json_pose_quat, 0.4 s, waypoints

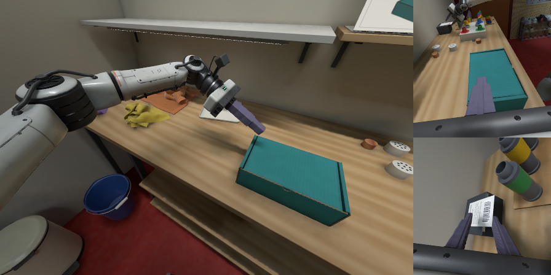R 448 -929 893, 47 -73 -49, -53 22 -82, 45. L 500 -95 945, -31 -81 -50, -93 36 0, 0. Base. Head 8 42. Camera 153 11 1207, 74 10 -67, 14 -99 0
{"right": {"position": [0.448, -0.929, 0.893], "rotation": [0.059, -0.376, 0.778, -0.500], "gripper": 0.045}, "left": {"position": [0.500, -0.095, 0.945], "rotation": [0.412, 0.489, -0.715, 0.283], "gripper": 0.000}, "base": [0.000, 0.000, 0.000], "head": [0.140, 0.732]}

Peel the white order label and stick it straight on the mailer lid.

{"right": {"position": [0.448, -0.929, 0.894], "rotation": [0.056, -0.378, 0.778, -0.499], "gripper": 0.005}, "left": {"position": [0.499, -0.095, 0.945]}}
